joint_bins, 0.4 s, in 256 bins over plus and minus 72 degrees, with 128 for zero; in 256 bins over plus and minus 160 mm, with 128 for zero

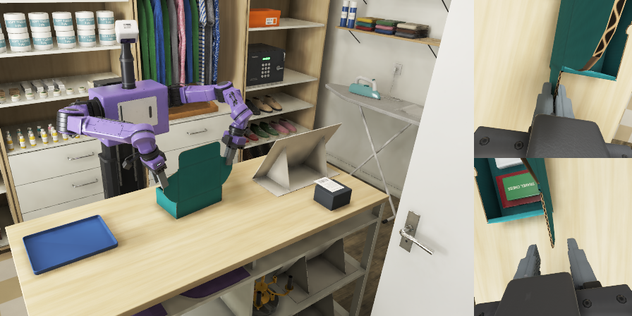R joints 107 31 74 62 -27 -100 -31, 627 -172 198, -2 29 -96, 100 1 -2, 40. L joints 106 30 74 63 -28 -98 -28, 623 150 186, -3 -30 -95, -100 -2 4, 7. Torso joints 744. Base. Camera 1768 -795 923, -68 59 -44, 64 77 4

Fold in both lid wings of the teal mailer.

127 123 127 127 127 132 128 92 128 127 128 127 128 128 128 13 128 128 128 128
